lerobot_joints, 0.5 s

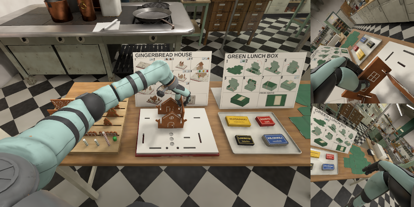R joints 129 107 -104 123 -126 99 -145, 395 -385 1277, -1 0 -100, 91 -42 -1, 81, tips 13 -10 103, 18 89 104, 3 90 105. L joints 58 33 -42 66 104 -76 -19, 571 100 990, 0 -3 -100, -35 94 -2, 1, tips 13 -33 104, 17 -47 105, 3 -47 105. Torso joints 351. Base. Camera 87 29 1484, 65 27 -71, 37 -93 -1
{"right_j1.pos": 128.8, "right_j2.pos": 106.9, "right_j3.pos": -104.3, "right_j4.pos": 123.3, "right_j5.pos": -126.2, "right_j6.pos": 98.5, "right_j7.pos": -145.4, "right_grip.pos": 100, "right_thumb_x.pos": 12.7, "right_thumb_y.pos": -10.4, "right_thumb_z.pos": 103.3, "right_index_x.pos": 17.8, "right_index_y.pos": 89.0, "right_index_z.pos": 104.3, "right_middle_x.pos": 3.4, "right_middle_y.pos": 89.6, "right_middle_z.pos": 105.3, "left_j1.pos": 57.7, "left_j2.pos": 32.5, "left_j3.pos": -42.5, "left_j4.pos": 66.3, "left_j5.pos": 104.0, "left_j6.pos": -76.4, "left_j7.pos": -18.7, "left_grip.pos": 2, "left_thumb_x.pos": 12.5, "left_thumb_y.pos": -32.9, "left_thumb_z.pos": 104.4, "left_index_x.pos": 17.3, "left_index_y.pos": -46.7, "left_index_z.pos": 105.4, "left_middle_x.pos": 3.0, "left_middle_y.pos": -47.1, "left_middle_z.pos": 105.2, "t1.pos": 351.1, "forward.pos": 0.0, "left.pos": 0.0, "turn_left.pos": 0.0}

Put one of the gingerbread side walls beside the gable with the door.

{"right_j1.pos": 128.8, "right_j2.pos": 106.9, "right_j3.pos": -104.3, "right_j4.pos": 123.3, "right_j5.pos": -126.2, "right_j6.pos": 98.5, "right_j7.pos": -145.4, "right_grip.pos": 100, "right_thumb_x.pos": 12.6, "right_thumb_y.pos": -10.3, "right_thumb_z.pos": 103.3, "right_index_x.pos": 17.8, "right_index_y.pos": 89.0, "right_index_z.pos": 104.3, "right_middle_x.pos": 3.4, "right_middle_y.pos": 89.6, "right_middle_z.pos": 105.3, "left_j1.pos": 56.7, "left_j2.pos": 31.7, "left_j3.pos": -42.5, "left_j4.pos": 65.1, "left_j5.pos": 103.1, "left_j6.pos": -75.3, "left_j7.pos": -20.3, "left_grip.pos": 0, "left_thumb_x.pos": 12.5, "left_thumb_y.pos": -43.9, "left_thumb_z.pos": 100.4, "left_index_x.pos": 17.2, "left_index_y.pos": -39.0, "left_index_z.pos": 102.4, "left_middle_x.pos": 3.7, "left_middle_y.pos": -42.8, "left_middle_z.pos": 103.4, "t1.pos": 351.1, "forward.pos": -0.1, "left.pos": 0.1, "turn_left.pos": 0.0}
